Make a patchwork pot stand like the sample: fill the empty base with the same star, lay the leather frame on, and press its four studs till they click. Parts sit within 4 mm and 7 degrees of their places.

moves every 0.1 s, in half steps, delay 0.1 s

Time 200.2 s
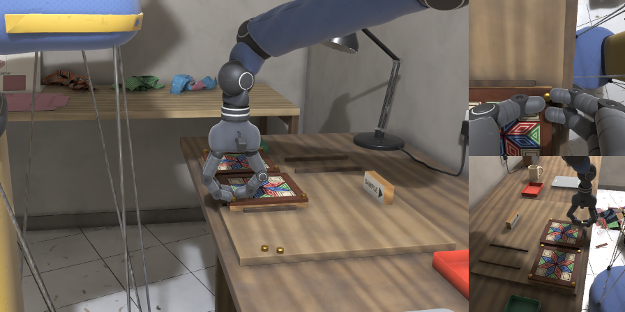C517 R503613531500600500401500488002t500486659i515513661m485508659e578491463

hold
Rt500502499i500496498
Rt500501500i500499500
Rt500499500i500501500m500501500
Rt500498500i500502500m500503500
Rt500496500i500504500m500504500
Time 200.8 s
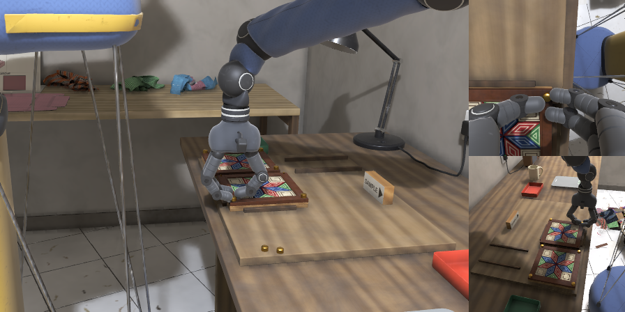C517 R503613531500600500401500488003t500485659i515513661m485509659e578491462

Rt500495500i500505500m500505500
Rm500507501
Rm500506501
hold
Ri500500499m500502500
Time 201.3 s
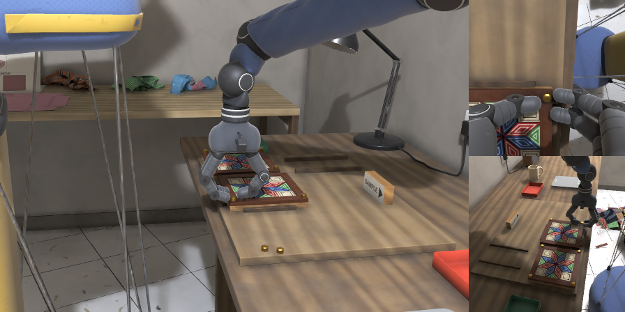C517 R503613531500600500401500488015t500480659i515519661m485517660e578492462

hold
R496486501
R493476499
R484482493
R476494487
R479504490
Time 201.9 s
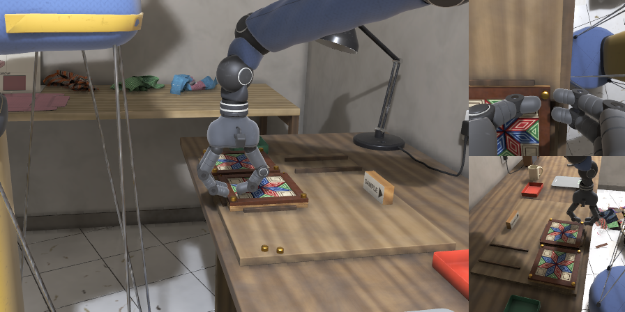C517 R502610530500600500401500488016t500480659i515518660m485518660e578490463

R489510497
R494514500
R497516500
R497520500
R494522500
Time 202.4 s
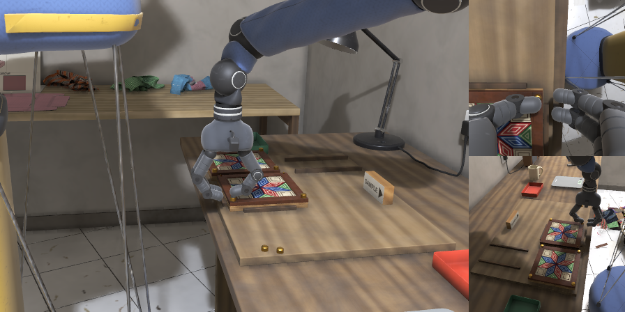C517 R499612529500600500401500488015t500481656i515518660m485518660e577493463

R493520499t500499504
Rt500498506
Rt500498507
Rt500497508
R490514499t500497509
R490498499t500496509e503496494
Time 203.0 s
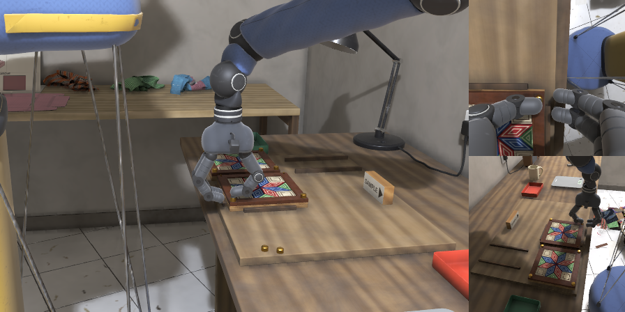C517 R500613529501600500401501488014t500482654i515518660m485518660e577493463

R491480497t500496510e507484496
R500464492t500496508e511472489
R507452479t500498503e521446484
R521454445500498500500t500502496e526436447
R535466413500494500500t500503494e523448394
